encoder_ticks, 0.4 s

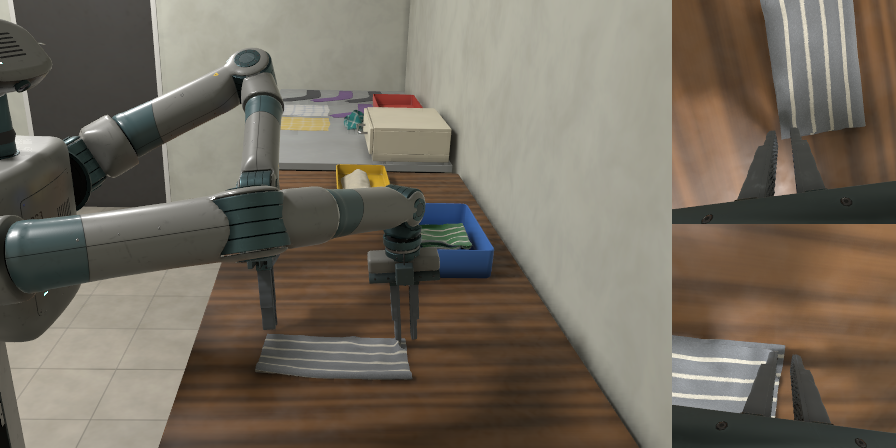R joints 100 -3 -113 51 -72 75 -37, 758 52 29, 10 0 -100, 99 -2 10, 18. L joints 119 30 -127 128 91 -44 -89, 493 76 30, 10 -26 -96, -2 -97 26, 18. Torso joints 569. Base. Camera 613 -1010 676, 0 93 -37, 100 1 2
3184,2010,766,2631,1226,2902,1625,18,3398,2389,607,3500,3085,1548,1041,18,569,0,0,2048

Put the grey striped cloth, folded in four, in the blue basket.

3197,2012,766,2638,1218,2895,1632,18,3421,2395,610,3502,3118,1519,1017,18,569,0,0,2048
